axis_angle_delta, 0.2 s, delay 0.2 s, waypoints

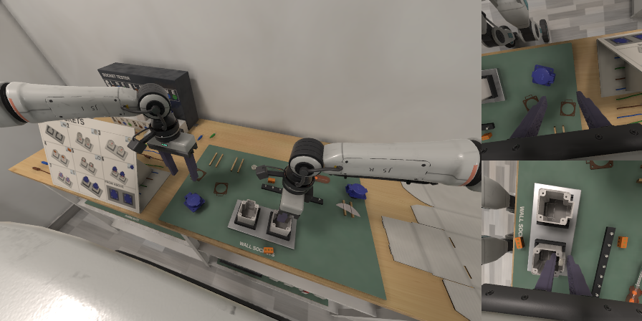R 396 -32 57, 0 0 -100, 100 0 0, 24. L 406 310 115, 0 0 -100, -1 100 0, 68. Base. Camera 145 25 546, 64 21 -74, 31 -95 0

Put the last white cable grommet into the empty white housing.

right position: -0.1 0.0 4.5; rotation: 0.11 -0.99 0.05 0.5
left position: 0.0 0.0 0.0; rotation: -0.49 -0.45 0.75 0.3
base: 0.0 0.0 0.0
